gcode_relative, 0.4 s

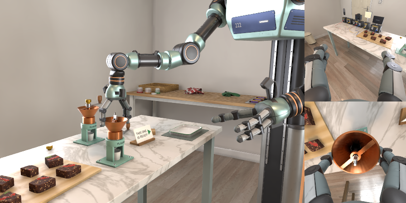R 621 -181 165, 4 -1 -100, -92 -39 -4, 99, tips 0 -60 146, 12 56 146, -12 55 147. L 491 341 260, 92 -26 -29, -28 -96 -2, 126, tips 0 75 145, 12 -74 147, -12 -74 147. Base. Camera 920 863 422, -40 -90 -16, -92 40 1

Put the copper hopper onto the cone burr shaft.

T1 G91 G1 X-0.4 Y-0.5 Z6.0 A0.3 B1.5 C38.4 S114.3
T1 M100 (thumb) 0.0 -4.6 0.0
T1 M100 (index) 0.0 7.9 0.1
T1 M100 (middle) 0.0 7.3 -0.1
